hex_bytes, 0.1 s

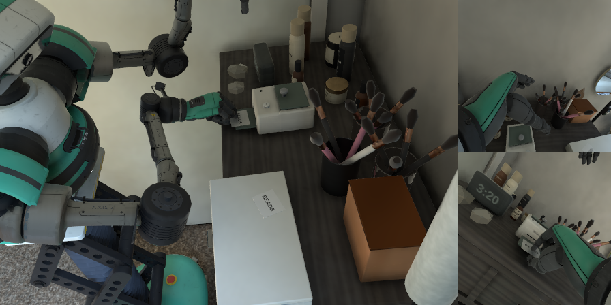R -73 731 814, 57 82 11, 80 -58 16, 4, tips 15 33 124, 16 60 125, 6 44 75, -10 40 66, -21 39 60. L 45 404 824, 31 60 -74, -95 22 -22, 96, tips 15 12 123, 21 -106 124, 4 -106 125, -13 -107 122, -28 -104 102. Camera 756, -8 73 68, 99 10 0

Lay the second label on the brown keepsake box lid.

7FC80180F800800800F37800800800800800800800800800800800800800800800800800800800800800000800800800800800800800800800800800800800800800
